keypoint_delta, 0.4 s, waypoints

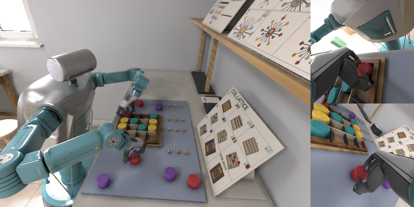R -81 578 516, 0 100 0, 77 -1 64, 25, tips 16 19 107, 17 75 107, 6 44 73. L -162 573 829, 0 100 1, 76 0 65, 26, tips 16 -19 107, 16 -76 108, 6 -44 63. Base. Camera 616, 1 51 86, 100 -1 0

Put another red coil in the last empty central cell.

R499483503512500509489500490t500505499i500495499m500500496 L516472539504500504495500497t499504502i499496502m500500506
